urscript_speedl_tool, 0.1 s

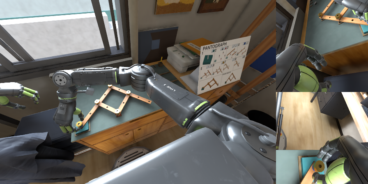R -284 441 160, 0 100 0, -22 0 -97, 32, tips 15 23 124, 24 70 125, 6 70 125, -10 41 66, -22 39 60. L -504 366 224, 0 100 0, -75 0 -66, 33, tips 15 -23 124, 23 -71 126, 6 -70 125, -10 -40 66, -21 -39 59. Base. Head -21 51. Camera 500, 0 78 63, 100 0 0

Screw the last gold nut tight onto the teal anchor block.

speedl(in_tool([-0.001, 0.003, 0.006, -0.01, 0.02, 0.02]), a=5) # right
rq_move(195) # right
set_thumb([0.000, 0.000, 0.000]) # right
set_index([0.000, 0.000, 0.000]) # right
set_middle([0.000, 0.000, 0.000]) # right
set_ring([0.000, 0.000, 0.000]) # right
set_little([0.000, 0.000, 0.000]) # right
speedl(in_tool([0.000, 0.000, 0.000, 0.00, 0.00, 0.00]), a=5) # left
rq_move(169) # left
set_thumb([0.000, 0.000, 0.000]) # left
set_index([0.000, 0.000, 0.000]) # left
set_middle([0.000, 0.000, 0.000]) # left
set_ring([0.000, 0.000, 0.000]) # left
set_little([0.000, 0.000, 0.000]) # left
set_base([0.000, 0.000, 0.00])
set_head([0.00, 0.00])
